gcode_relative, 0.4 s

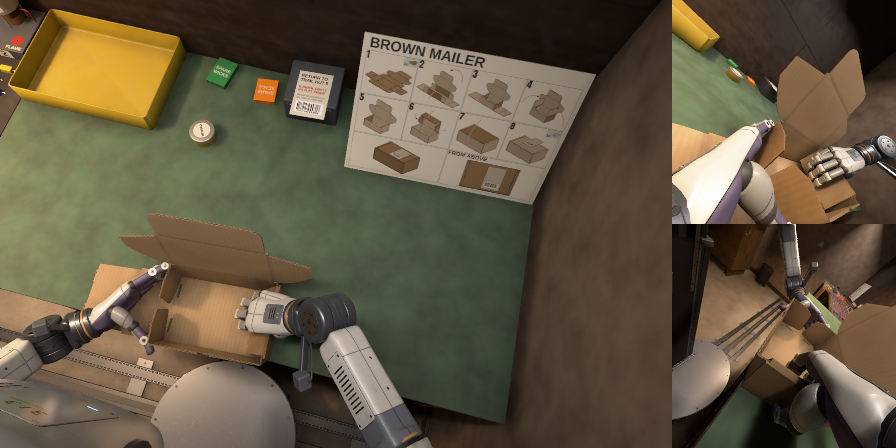R 295 -145 907, 0 4 -100, -6 100 4, 42, tips 13 31 123, 21 88 124, 5 87 124, -16 85 119, -28 85 109. L 274 52 932, 1 -100 -7, -100 0 -2, 96, tips 0 30 111, 26 -137 104, 4 -145 109, -16 -138 104, -32 -125 83. Base. Camera 208 -291 1871, 32 7 -94, 25 -97 1

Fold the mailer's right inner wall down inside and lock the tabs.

T1 G91 G1 X0.0 Y0.0 Z0.0 A0.0 B0.0 C0.0 S24.5
T1 M100 (thumb) 4.5 1.9 -0.9
T1 M100 (index) -1.2 -3.0 0.0
T1 M100 (middle) -0.7 -7.5 0.2
T1 M100 (ring) -0.8 -0.4 0.0
T2 M100 (thumb) 5.3 0.3 0.4
T2 M100 (little) -2.3 0.5 1.0
